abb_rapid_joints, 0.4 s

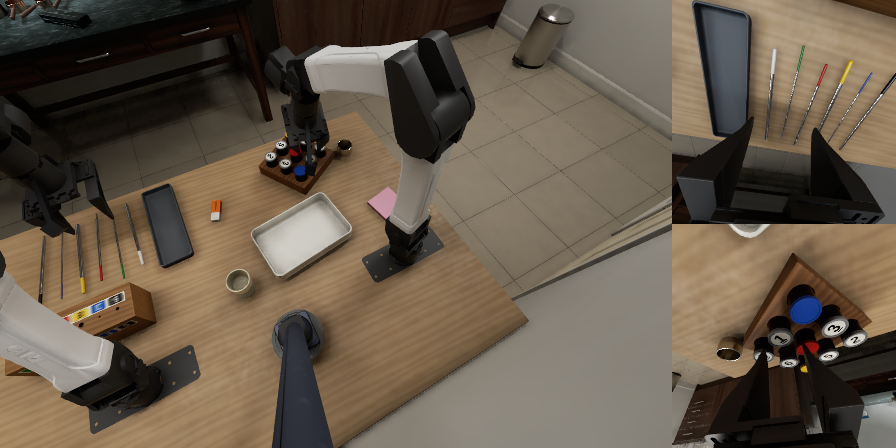R joints 17 6 108 47 100 28, 389 -210 82, 37 -7 -93, 23 97 2, 46. L joints 1 22 81 75 89 1, 397 293 110, 5 -1 -100, 0 100 -1, 75. Camera -102 -31 627, 43 -23 -87, -47 -88 0
T_ROB_R: MoveAbsJ [16.8,5.6,107.6,47.1,99.9,28.3], vmax, fine, tool0;
T_ROB_R: g_MoveTo 46.0;
T_ROB_L: MoveAbsJ [0.8,21.7,80.8,74.9,89.4,0.9], vmax, fine, tool0;
T_ROB_L: g_MoveTo 75.0;

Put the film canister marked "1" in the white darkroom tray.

T_ROB_R: MoveAbsJ [16.9,7.4,111.4,43.3,100.0,28.4], vmax, fine, tool0;
T_ROB_R: g_MoveTo 36.0;
